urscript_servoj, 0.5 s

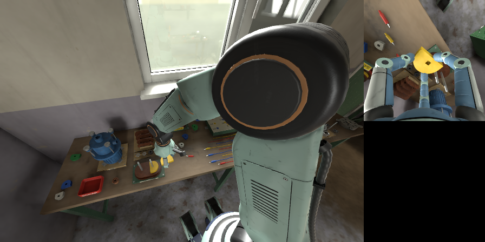R joints -18 9 123 -6 37 -76, 347 117 858, 1 0 -100, -15 99 0, 45, tips 0 -31 146, 27 14 146, -26 15 146. Torso joints 176. Base. Head -26 46. Camera 51 175 1427, 63 -30 -72, -44 -90 0
servoj([-0.3162, 0.1585, 2.1513, -0.1078, 0.6453, -1.3289])
rq_move(174)
set_thumb([0.000, -0.031, 0.146])
set_index([0.027, 0.014, 0.146])
set_middle([-0.026, 0.015, 0.146])
set_torso([0.176])
set_base([0.000, 0.000, 0.0000])
set_head([-0.4507, 0.8000])

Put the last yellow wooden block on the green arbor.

servoj([-0.4676, 0.2315, 1.9509, -0.1203, 0.7794, -1.9389])
rq_move(201)
set_thumb([0.000, -0.018, 0.141])
set_index([0.009, 0.005, 0.139])
set_middle([-0.008, 0.006, 0.138])
